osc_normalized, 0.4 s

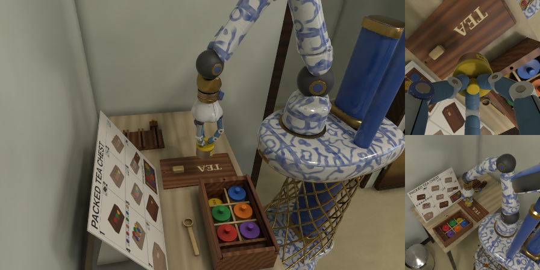R 412 -30 184, -1 0 -100, -17 98 0, 10, tips 0 -13 146, 12 7 146, -10 6 145. Base. Camera 731 631 759, -34 -72 -60, -92 39 5

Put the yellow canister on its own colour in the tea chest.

[0.036, 0.605, -0.060, -0.011, -0.003, 0.165, 1.00, 0.000, 0.000, 0.000, 0.000, 0.000, 0.000, 0.000, 0.000, 0.000, 0.000, 0.000, 0.000]
